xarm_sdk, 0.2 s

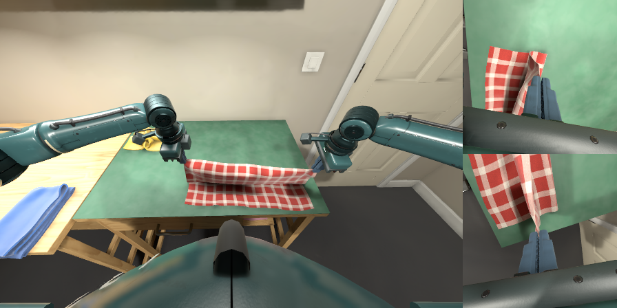R 446 -284 916, 19 0 -98, 98 0 19, 2. L 476 168 926, 18 1 -98, 98 0 18, 1. Base. Head 0 45. Camera 110 0 1319, 71 0 -71, 0 -100 0
right.set_servo_cartesian([446.3, -283.7, 915.6, 168.9, 0.1, 89.9])
right.set_gripper_position(14)
left.set_servo_cartesian([476.3, 167.8, 926.1, 169.6, -0.4, 90.0])
left.set_gripper_position(9)
base.move(0.0, 0.0, 0.0)
head.move(0.1, 45.1)

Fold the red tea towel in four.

right.set_servo_cartesian([461.9, -283.7, 926.6, 166.9, 0.1, 89.8])
right.set_gripper_position(0)
left.set_servo_cartesian([494.8, 168.8, 939.0, 167.1, -0.4, 90.0])
left.set_gripper_position(0)
base.move(0.1, 0.0, 0.0)
head.move(0.1, 45.0)
